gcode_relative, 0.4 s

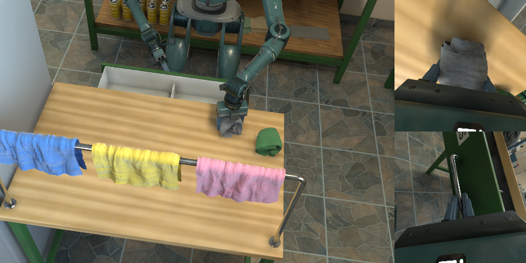R 285 -131 696, 68 57 -46, 56 0 83, 12. L 625 151 818, 5 2 -100, -29 96 0, 73. Base. Camera 1755 58 2210, -61 -2 -79, -11 99 7

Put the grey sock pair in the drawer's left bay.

T1 G91 G1 X0.0 Y0.0 Z0.0 A0.0 B0.0 C0.0 S0.2
T2 G91 G1 X-0.6 Y0.1 Z-0.3 A0.0 B0.0 C0.0 S70.2
